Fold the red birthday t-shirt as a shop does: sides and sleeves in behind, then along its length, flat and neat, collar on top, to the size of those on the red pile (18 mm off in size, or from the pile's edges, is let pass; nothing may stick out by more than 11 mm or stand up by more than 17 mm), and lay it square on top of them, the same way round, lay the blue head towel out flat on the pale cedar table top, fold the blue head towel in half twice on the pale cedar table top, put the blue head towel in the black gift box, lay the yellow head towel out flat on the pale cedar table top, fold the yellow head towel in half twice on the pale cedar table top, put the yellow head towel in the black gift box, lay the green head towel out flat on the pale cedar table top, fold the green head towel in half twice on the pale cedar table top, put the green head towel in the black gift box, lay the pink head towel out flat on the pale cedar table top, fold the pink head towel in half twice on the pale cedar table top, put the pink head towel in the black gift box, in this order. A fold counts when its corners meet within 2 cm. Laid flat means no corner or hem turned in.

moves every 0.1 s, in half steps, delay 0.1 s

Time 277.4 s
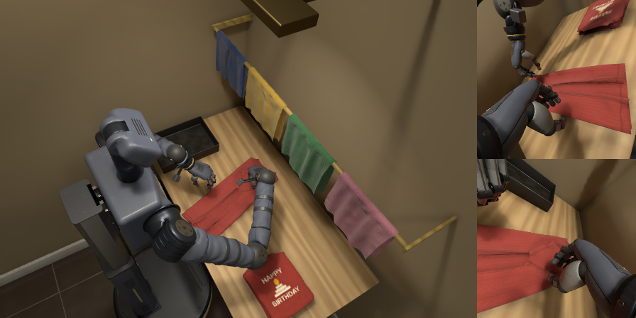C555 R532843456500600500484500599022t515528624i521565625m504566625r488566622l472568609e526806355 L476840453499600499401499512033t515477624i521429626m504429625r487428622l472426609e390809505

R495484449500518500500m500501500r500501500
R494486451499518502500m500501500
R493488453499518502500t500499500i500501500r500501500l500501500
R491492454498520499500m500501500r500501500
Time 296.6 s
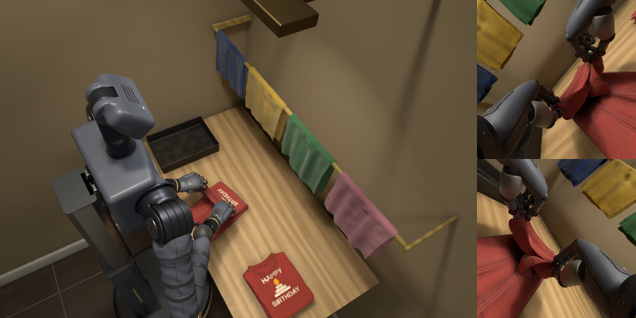C555 R499843419534588534529456585000t517544622i521558625m504557625r487553622l472555609e467791304 L473843447535587534413544476000t516456622i521443625m504444624r487448622l472446609e374794476

R474534475507500494500 L472534474505500494500
R472532474507500494500 L472534474506500496500
R472532474505500494500 L472532474506500496500
R474532475503500493500 L472532474504500495500
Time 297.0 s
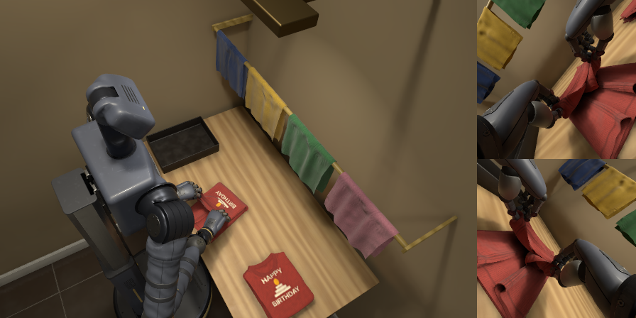C555 R494849414538584539526450583000t517544622i521558625m504557625r487553622l472555609e442789307 L467850442538585538415548478000t516456622i521443625m504444624r487448622l472446609e372795471

R474532475503500495500e357484579 L477530478503500495500
R476528480504500497500e409484563 L480526482504500497500
R486518487504500497500e449490543 L486518487504500497500
R494512489 L492512489
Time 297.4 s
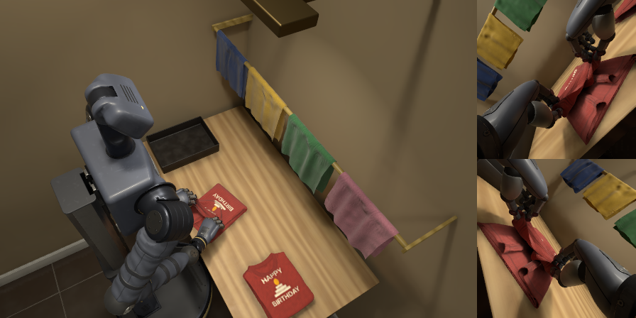C555 R490855410540582540525448582000t517544622i521558625m504557625r487553622l472555609e422787319 L463855438540582540416551479000t516456622i521443625m504444624r487448622l472446609e371796468

R497506492 L496506494
hold
hold
hold
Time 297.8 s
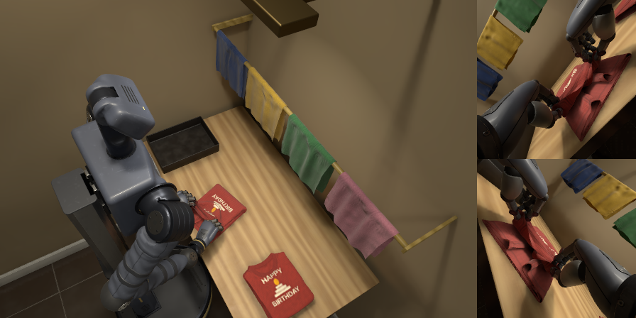C555 R489856408540582541525448581000t517544622i521558625m504557625r487553622l472555609e419786322 L462856437541582540417551480000t516456622i521443625m504444624r487448622l472446609e371797467

hold
L500500500
R502500501
hold
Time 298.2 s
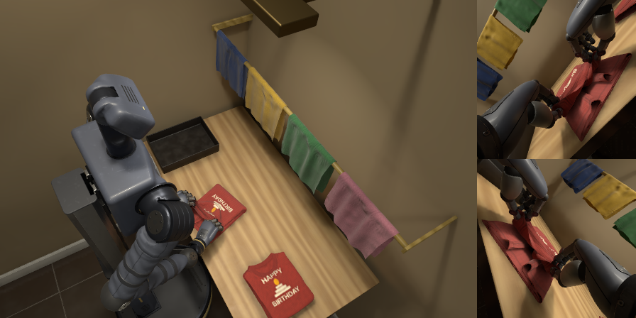C555 R489856408540582541525448582000t517544622i521558625m504557625r487553622l472555609e419786322 L462856437541582540417551480000t516456622i521443625m504444624r487448622l472446609e371797467

hold
hold
hold
R501502498 L499502497
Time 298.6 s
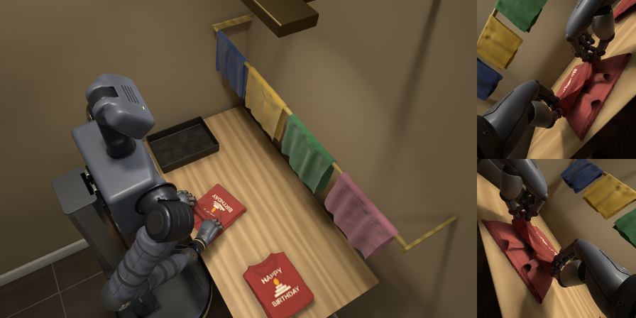C555 R489856409540582541525448582000t517544622i521558625m504557625r487553622l472555609e419786322 L462856437541582540417551480000t516456622i521443625m504444624r487448622l472446609e371797467

Re503500499 L497504496
R500504496e504500497 L496506494
R498506495e504500495 L496506494
R499510493e500502500 L495508491
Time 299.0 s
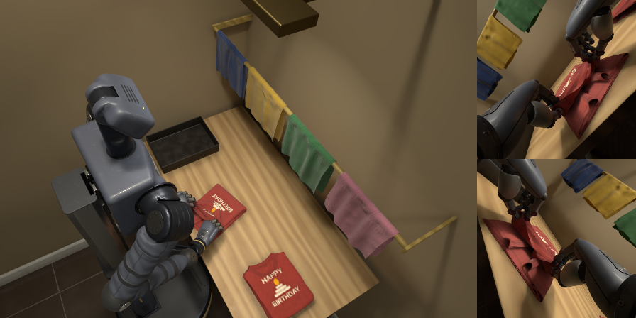C555 R489857408540582541525448582000t517544622i521558625m504557625r487553622l472555609e419786321 L462857436541582540417551480000t516456622i521443625m504444624r487448622l472446609e371797466

R499510493e498502504 L494510489
R499510493e499500502 L494510489
R499510493e503500499 L494510489
R499510493e504502495 L496510489
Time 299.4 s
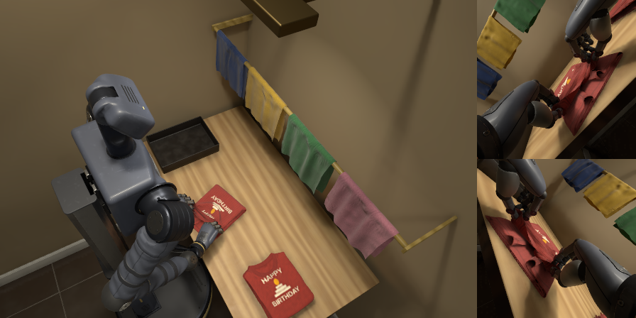C555 R489859406540582541525448582000t517544622i521558625m504557625r487553622l472555609e419786321 L461859434541582540417551480000t516456622i521443625m504444624r487448622l472446609e371797465

R499508493e505502494 L495508491
R500506496e504500497 L496506494
Re502500501
R501502498 L499502497
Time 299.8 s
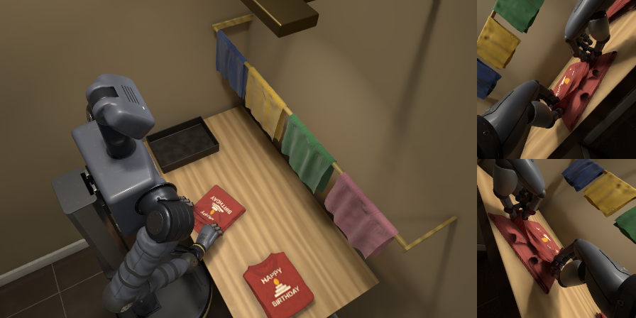C555 R489860405540582541525448582000t517544622i521558625m504557625r487553622l472555609e420787321 L460860432541582540417551480000t516456622i521443625m504444624r487448622l472446609e371798463

hold
hold
hold
hold
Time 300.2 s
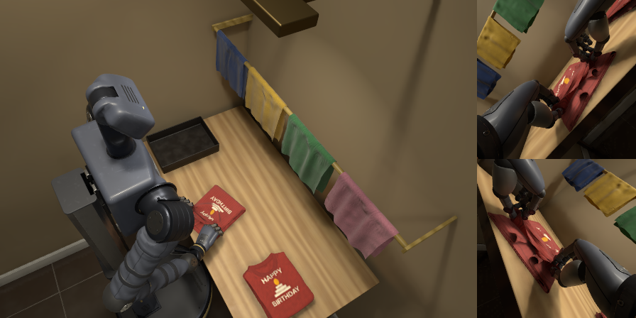C555 R489860405540582541525448582000t517544622i521558625m504557625r487553622l472555609e420787321 L460861432541582540417551480000t516456622i521443625m504444624r487448622l472446609e372798463

R499500502 L502498501
R501498503t500509497 L504498502t500492497i499508497
R501498503t500507498i500492498 L504498502t500494498i499507497
R502498505m500497499 L504498502t500495499i499506498m500501500
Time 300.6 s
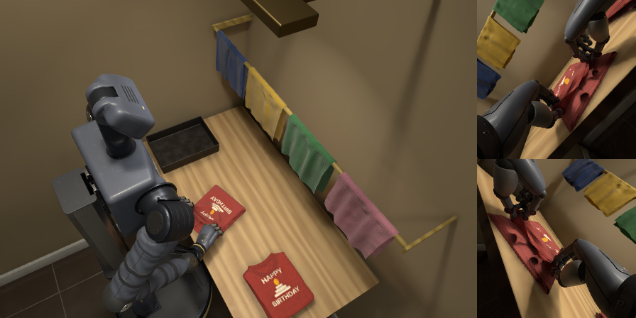C555 R489860406540582541525448582000t517544622i521558625m504557625r487553622l472555609e420787321 L460860432541582540417551480000t516456622i521443625m504444624r487448622l472446609e372798463

R502498505t499503498i500494498m500499499r500501500l500502500 L505496503t500498499i500504498m500499500r500498500l500498500
R502496505t499495501i500500499m500502500r500506500l500506500 L505496503t499506502i500499500m500496501r500493500l500493500
Rt498489502i500504500m500505501r500508499l500508500 L504498502t499512502i500496500m500495501r500492500l501493500
R501498503t499489502i500505500m500505501r500508500l500508500 L502498501t499512502i500495500m500495501r500492500l500493500
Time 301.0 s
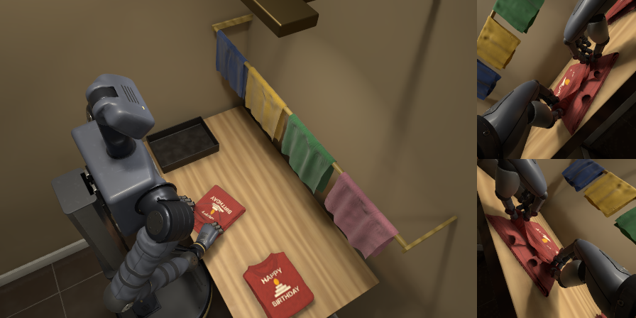C555 R489860407540582540525448582004t516539623i521558625m504559625r487558622l472560609e421787321 L461860433541582540417551480005t515461623i521441625m504441625r487442622l472440609e372798463

Rt499489501i500507500m500506500r500507500l500507500 L502498501t500510501i500494500m500495500r500493500l500493500
R500498500t500495500i500504500m500503500r500504500l500504500 L500498500t500505500i500497500m500497500r500496500l500495500
R500498500t500496500i500504500m500504500r500504500l500504500 L501498498t500504500i500496500m500496500r500496500l500495500
hold
